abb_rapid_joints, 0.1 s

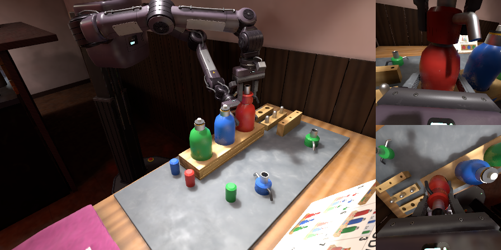R joints 99 -7 -137 28 -73 46 2, 662 -102 208, 0 0 -100, -79 -61 1, 50. L joints 65 11 -118 57 28 -2 -94, 666 -107 103, 65 -73 -21, -75 -66 0, 78. Torso joints 784. Base. Camera 744 -907 585, -34 78 -53, 93 35 -8
T_ROB_R: MoveAbsJ [99.2,-7.3,-136.6,28.2,-72.8,45.8,1.5], vmax, fine, tool0;
T_ROB_R: g_MoveTo 49.7;
T_ROB_L: MoveAbsJ [64.9,11.4,-117.7,56.9,28.4,-2.3,-94.3], vmax, fine, tool0;
T_ROB_L: g_MoveTo 78.4;
Set_torso [783.8];
Set_base [0.0,0.0,0.0];

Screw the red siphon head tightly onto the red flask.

T_ROB_R: MoveAbsJ [99.4,-6.6,-135.2,29.2,-72.6,44.5,15.8], vmax, fine, tool0;
T_ROB_R: g_MoveTo 39.6;
T_ROB_L: MoveAbsJ [65.0,11.6,-117.6,57.9,28.4,-3.8,-94.6], vmax, fine, tool0;
T_ROB_L: g_MoveTo 61.8;
